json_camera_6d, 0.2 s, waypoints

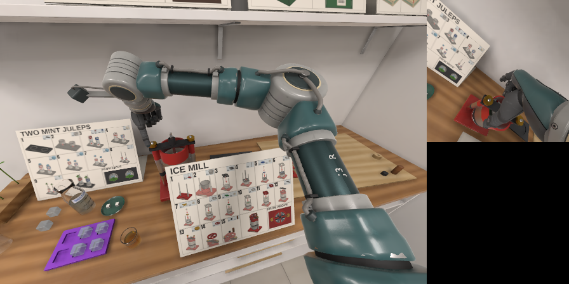R -218 -30 477, 0 79 61, -31 -58 75, 71, tips 15 -11 123, 15 106 123, 6 43 77, -10 40 66, -21 39 60. Base. Head -14 37. Camera 572, 0 -79 -61
{"arm": {"position": [-0.218, -0.030, 0.477], "rotation": [-0.951, 0.187, -0.247, -0.310, -0.583, 0.751], "gripper": 0.071, "thumb": [0.015, -0.011, 0.123], "index": [0.015, 0.106, 0.123], "middle": [0.006, 0.043, 0.077], "ring": [-0.010, 0.040, 0.066], "little": [-0.021, 0.039, 0.060]}, "base": [0.000, 0.000, 0.000], "head": [-0.250, 0.650]}

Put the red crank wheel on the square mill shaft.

{"arm": {"position": [-0.218, -0.030, 0.476], "rotation": [-0.947, 0.190, -0.258, -0.320, -0.579, 0.750], "gripper": 0.071, "thumb": [0.015, -0.012, 0.123], "index": [0.016, 0.106, 0.124], "middle": [0.006, 0.043, 0.075], "ring": [-0.010, 0.040, 0.066], "little": [-0.022, 0.039, 0.060]}, "base": [0.000, 0.000, 0.000], "head": [-0.249, 0.650]}
